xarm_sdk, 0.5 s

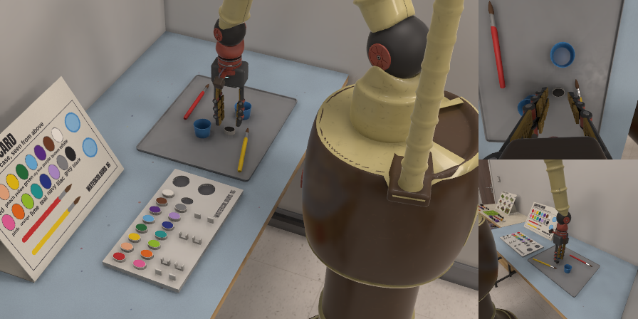R 457 -308 60, 0 1 -100, -100 7 0, 42. Base. Camera 64 1256 1284, 17 -74 -65, -97 -23 1
arm.set_servo_cartesian([457.2, -308.3, 59.6, -179.9, 0.9, -94.2])
arm.set_gripper_position(272)
base.move(0.0, 0.0, 0.0)

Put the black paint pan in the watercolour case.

arm.set_servo_cartesian([457.1, -309.7, 52.4, -179.9, 0.2, -94.1])
base.move(0.0, -0.2, 0.0)
